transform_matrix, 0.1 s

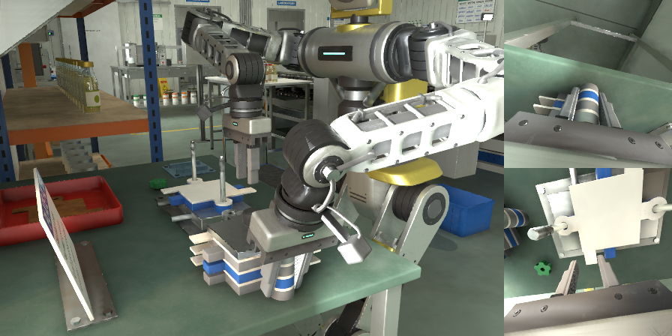R 378 56 81, 0 1 -100, 2 -100 -1, 36. L 487 343 18, -1 -33 -94, 100 -4 0, 34. Base. Camera 779 773 328, -48 -83 -27, -86 50 -1
right matrix: 1.000 0.020 0.003 0.378 0.020 -1.000 0.012 0.056 0.003 -0.012 -1.000 0.081; gripper: 0.036
left matrix: 0.037 0.999 -0.011 0.487 0.942 -0.039 -0.334 0.343 -0.334 0.002 -0.943 0.018; gripper: 0.034
base: 0.000 0.000 0.000

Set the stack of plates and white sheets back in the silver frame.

right matrix: 0.970 0.244 0.003 0.379 0.243 -0.968 0.065 0.076 0.019 -0.062 -0.998 0.097; gripper: 0.039
left matrix: 0.036 0.999 -0.008 0.487 0.941 -0.037 -0.336 0.343 -0.336 0.004 -0.942 0.019; gripper: 0.023
